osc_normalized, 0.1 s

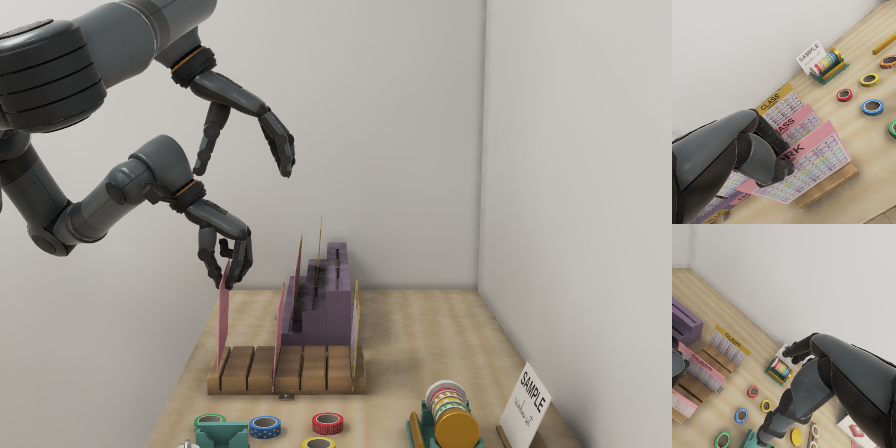R 505 -24 375, 0 0 -100, 100 0 0, 96, tips 17 -13 122, 29 106 123, 6 107 125, -18 107 121. L 468 142 170, 0 0 -100, -100 8 0, 0, tips 17 -38 123, 24 -51 125, 6 -51 124, -13 -41 61. Camera 541 -1160 502, 8 98 -18, 100 -8 0

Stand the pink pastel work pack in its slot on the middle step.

[0.000, 0.000, 0.000, 0.000, 0.000, 0.000, -1.00, 0.000, 0.000, 0.000, 0.000, 0.000, 0.000, 0.000, 0.000, 0.000, 0.000, 0.000, 0.000, 0.000, 0.000, 0.000, 0.000, 0.000, 0.000, 1.00, 0.000, 0.000, 0.000, 0.000, 0.000, 0.000, 0.000, 0.000, 0.000, 0.000, 0.000, 0.000]
